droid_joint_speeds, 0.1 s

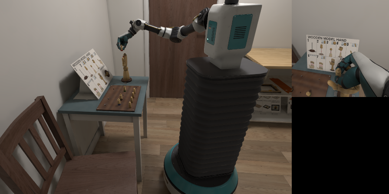R joints 25 60 81 76 -64 25, 537 -527 1016, 21 52 -83, 92 -38 -1, 12, tips 15 31 124, 24 57 126, 7 58 125, -10 43 56, -22 42 51. Torso joints 357. Base. Camera 537 874 1366, -11 -86 -50, -99 14 -2

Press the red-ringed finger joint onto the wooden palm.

[-0.10, 0.04, 0.07, 0.00, 0.15, 0.07, 1.00, 0.000, 0.000, 0.000, 0.000, 0.000, 0.000, 0.000, 0.000, 0.000, 0.000, 0.000, 0.000, 0.000, 0.000, 0.000, 0.000, 0.000, 0.000, 0.00]
